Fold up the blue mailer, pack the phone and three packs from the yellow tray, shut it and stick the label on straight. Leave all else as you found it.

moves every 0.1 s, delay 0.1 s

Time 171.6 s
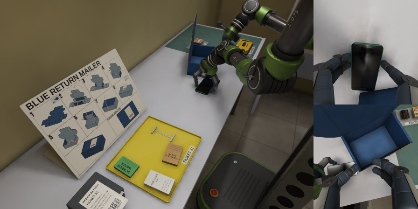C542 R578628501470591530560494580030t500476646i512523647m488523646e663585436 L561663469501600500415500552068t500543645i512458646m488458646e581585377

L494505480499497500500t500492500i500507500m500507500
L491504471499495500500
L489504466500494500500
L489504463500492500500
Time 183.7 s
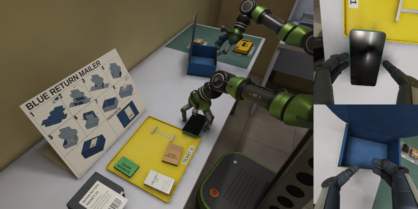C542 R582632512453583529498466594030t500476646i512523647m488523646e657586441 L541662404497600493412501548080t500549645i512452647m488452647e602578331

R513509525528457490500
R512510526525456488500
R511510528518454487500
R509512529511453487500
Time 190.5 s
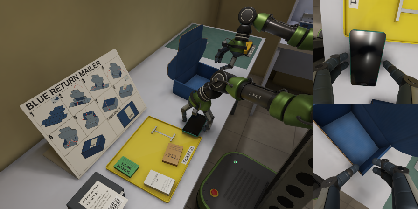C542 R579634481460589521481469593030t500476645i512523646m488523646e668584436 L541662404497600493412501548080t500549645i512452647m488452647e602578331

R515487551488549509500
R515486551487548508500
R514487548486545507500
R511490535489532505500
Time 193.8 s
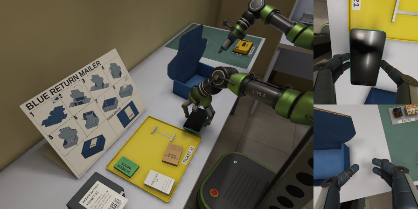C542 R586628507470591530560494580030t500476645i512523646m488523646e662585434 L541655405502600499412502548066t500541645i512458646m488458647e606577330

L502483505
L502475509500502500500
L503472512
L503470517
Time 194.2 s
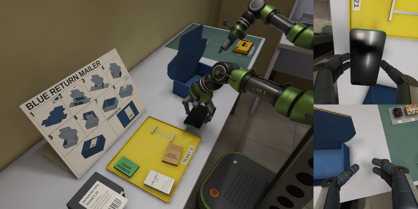C542 R586628507470591530560494580030t500476645i512523646m488523646e662585434 L542651406502600499413502549066t500541645i512458646m488458647e605577330

L504470522500502500500
L505471528
L507474533500503500500
L508480538500503500500
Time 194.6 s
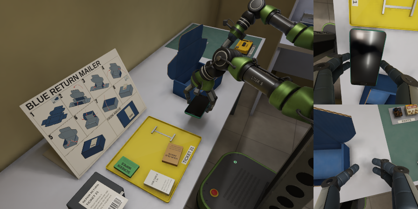C542 R586628507470591530560494580030t500476645i512523646m488523646e662585434 L543642413501600499414502550066t500541645i512458646m488458647e601578330

L509486541500503500500
L509491544500503500500
L509493546501504500500
L509495548501504500500
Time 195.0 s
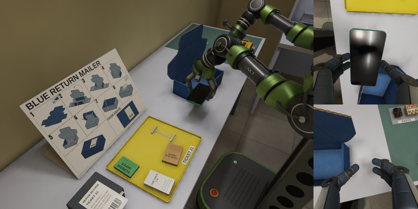C542 R586628507470591530560494580030t500476645i512523646m488523646e662585434 L545637426501600499415502553066t500541645i512458646m488458647e592582336

L510496550501504500500
L510497551500504499500
L511498551500504499500
L510499552500504500500
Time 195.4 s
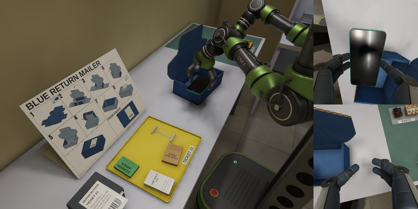C542 R586628507470591530560494580030t500476645i512523646m488523646e662585434 L548636442501600499418502557066t500541645i512458646m488458647e586585348

L511501552500504500500
L511504553501504500500
L510507551501504500500
L509511543
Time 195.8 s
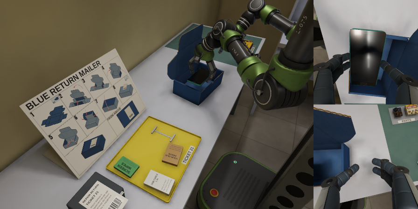C542 R586628507470591530560494580030t500476645i512523646m488523646e662585434 L551637459501600499420502560066t500541645i512458646m488458647e582586363

L507515532500503500500
L505523520
L503530511
L501534505
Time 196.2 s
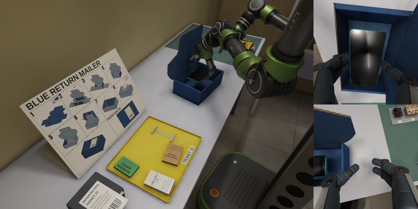C542 R586628507470591530560494580030t500476645i512523646m488523646e662585434 L553643470501600498422502563066t500541645i512458646m488458647e580585374

L501534501501500500500
L500532499
L501529499
L500525499
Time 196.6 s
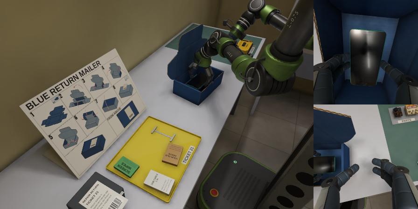C542 R586628507470591530560494580030t500476645i512523646m488523646e662585434 L553654470501600499422502563066t500541645i512458646m488458647e580585376

L500521499
L500517499
L500512499
L501507499
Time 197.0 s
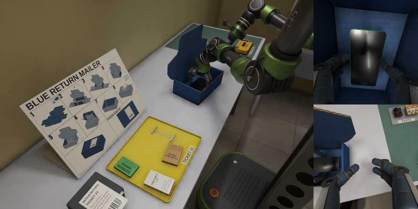C542 R586628507470591530560494580030t500476645i512523646m488523646e662585434 L553661470501600499422502563066t500541645i512458646m488458647e579585377

hold
L501501499
hold
hold
Lt500491499i500508499m500507499
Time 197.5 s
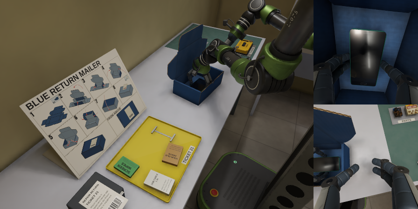C542 R586628507470591530560494580030t500476645i512523646m488523646e662585434 L553662471501600499422501563066t500541645i512458646m488458647e579585377

Lt500501500i500501500m500501500
Lt500502500i500499500m500499500
L500501499t500503500i500498500m500498500
Lt500503500i500496500m500496500
Lt500506500i500495500m500495500
Lt500507500i500497500m500495500
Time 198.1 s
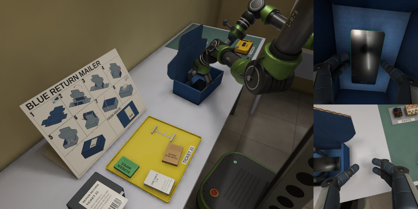C542 R586628507470591530560494580030t500476645i512523646m488523646e662585434 L553662471501600499422501563071t500543645i512455646m488455647e579585377

Lt500507501m500495500
Lt500506501
Lm500499500
L500490499m500502500
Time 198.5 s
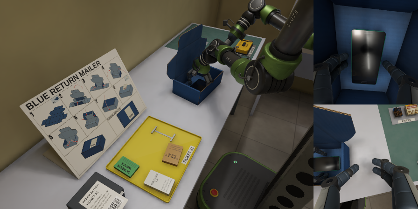C542 R586628507470591530560494580030t500476645i512523646m488523646e662585434 L553662471501600499422501563081t500549645i512453646m488450647e579585377

L500469499
L499449497t500497500i500503500m500505500
L498436493500499500500
L491441478500496500500t500496500i500503500
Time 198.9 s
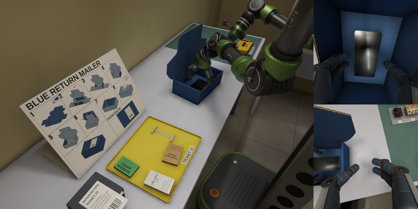C542 R586628507470591530560494580030t500476645i512523646m488523646e662585434 L553653471501600499422501563079t500550646i512454646m488454647e579585376

L480457456500492501500t500500499i500501500m500501500
L469474438500486501500t500493500i500506500m500506500
L461486427499482500500t500497500i500501500m500501500
L456492425499478499500t500494500i500504500m500504500
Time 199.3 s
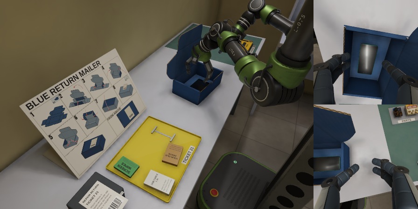C542 R586628507470591530560494580030t500476645i512523646m488523646e662585434 L546639458501600500417501555071t500545645i512457646m488458647e581586366

L453497425499476499500t500501500i500498500m500498500
L451500426499473499500
L449503427498471499500
L448505428497469499500
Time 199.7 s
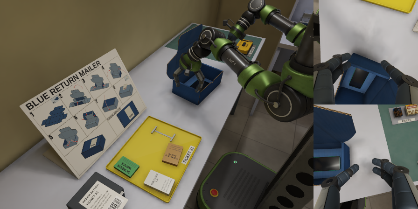C542 R586628507470591530560494580030t500476645i512523646m488523646e662585434 L532638434503600500405503532071t500545646i512457646m488457647e586586353

L448508428497467499500
L448509428497466499500
L448511428497465499500
L447512428497465500500
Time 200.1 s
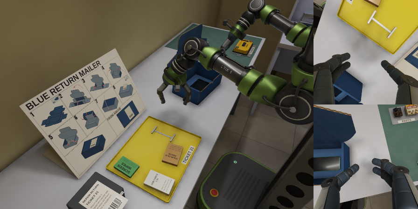C542 R586628507470591530560494580030t500476645i512523646m488523646e662585434 L516640412505600499400505497072t500545646i512456646m488457647e591585352

L448513428497464500500
L448513428497464501500
L449514428497464501500
L449514427497464502500
